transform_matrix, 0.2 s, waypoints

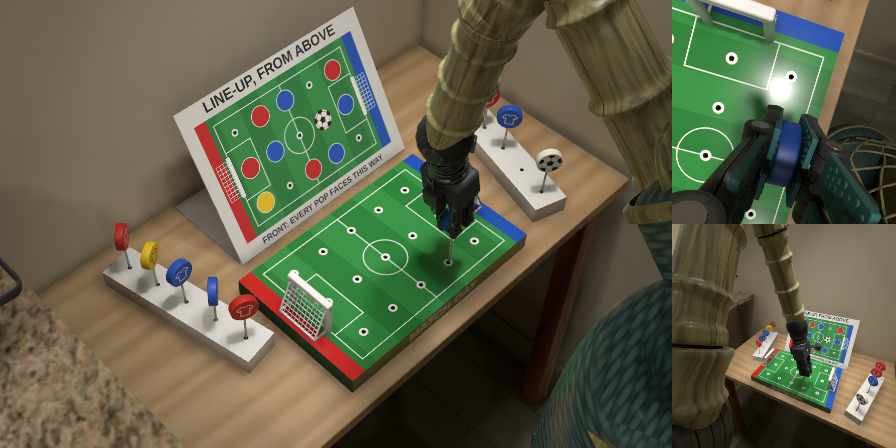R 537 -332 154, -4 -22 -98, -99 14 1, 14. Camera 10 685 1462, 39 -52 -76, -79 -61 0
matrix: -0.136 -0.990 -0.040 0.537 -0.966 0.141 -0.217 -0.332 0.220 0.009 -0.975 0.154; gripper: 0.014

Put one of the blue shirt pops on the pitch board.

matrix: -0.136 -0.990 -0.040 0.539 -0.966 0.142 -0.217 -0.333 0.220 0.009 -0.975 0.144; gripper: 0.012
